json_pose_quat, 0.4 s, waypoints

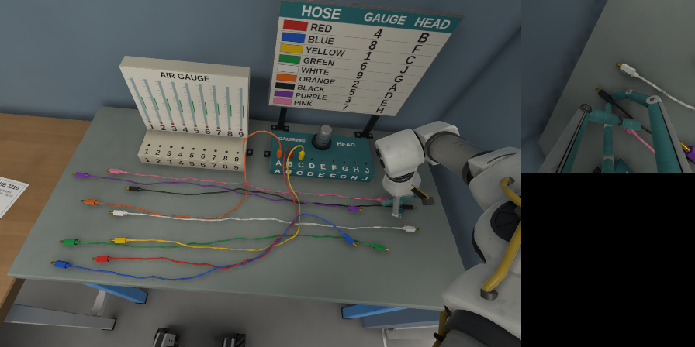R 601 -634 15, 2 -51 -86, -4 86 -51, 42, tips 0 53 154, 12 9 199, -13 7 199. Base. Camera 236 -191 692, 54 -1 -84, 7 -100 6
{"arm": {"position": [0.601, -0.634, 0.015], "rotation": [0.005, -0.020, 0.964, -0.267], "gripper": 0.042, "thumb": [0.000, 0.053, 0.154], "index": [0.012, 0.009, 0.199], "middle": [-0.013, 0.007, 0.199]}, "base": [0.000, 0.000, 0.000]}

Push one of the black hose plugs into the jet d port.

{"arm": {"position": [0.600, -0.633, 0.012], "rotation": [0.004, -0.020, 0.964, -0.266], "gripper": 0.018, "thumb": [0.000, 0.054, 0.154], "index": [-0.004, 0.002, 0.197], "middle": [0.003, 0.002, 0.196]}}
